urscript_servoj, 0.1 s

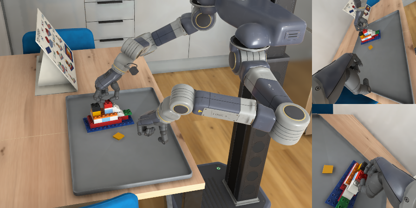R joints 22 59 -72 96 29 -86 52, 530 -30 96, 0 0 -100, 99 14 0, 9, tips 18 30 106, 18 62 107, 6 45 63, -10 43 56, -22 42 51. L joints 85 80 -84 104 104 -68 -39, 419 291 141, 0 0 -100, -58 82 0, 26, tips 16 -19 106, 16 -75 107, 7 -43 74, -10 -40 66, -21 -40 59. Torso joints 498. Base. Camera 664 1242 907, -21 -81 -54, -97 24 2
servoj([0.3823, 1.0341, -1.2604, 1.6727, 0.5145, -1.5001, 0.9117]) # right
rq_move(232) # right
set_thumb([0.018, 0.030, 0.106]) # right
set_index([0.018, 0.062, 0.107]) # right
set_middle([0.006, 0.045, 0.063]) # right
set_ring([-0.010, 0.043, 0.056]) # right
set_little([-0.022, 0.042, 0.051]) # right
servoj([1.4751, 1.3912, -1.4676, 1.8237, 1.8097, -1.1898, -0.6769]) # left
rq_move(187) # left
set_thumb([0.016, -0.019, 0.106]) # left
set_index([0.016, -0.075, 0.107]) # left
set_middle([0.007, -0.043, 0.074]) # left
set_ring([-0.010, -0.040, 0.066]) # left
set_little([-0.021, -0.040, 0.059]) # left
set_torso([0.498])
set_base([0.000, 0.000, 0.0000])

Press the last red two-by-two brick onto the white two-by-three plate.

servoj([0.3805, 1.0339, -1.2618, 1.6723, 0.5125, -1.5021, 0.9130]) # right
rq_move(212) # right
set_thumb([0.017, 0.023, 0.107]) # right
set_index([0.017, 0.070, 0.107]) # right
set_middle([0.006, 0.044, 0.064]) # right
set_ring([-0.011, 0.042, 0.056]) # right
set_little([-0.021, 0.041, 0.051]) # right
servoj([1.4776, 1.3910, -1.4675, 1.8262, 1.8094, -1.1896, -0.6769]) # left
rq_move(188) # left
set_thumb([0.016, -0.019, 0.107]) # left
set_middle([0.007, -0.044, 0.073]) # left
set_ring([-0.010, -0.041, 0.066]) # left
set_little([-0.022, -0.040, 0.060]) # left
set_base([0.000, 0.000, -0.0003])
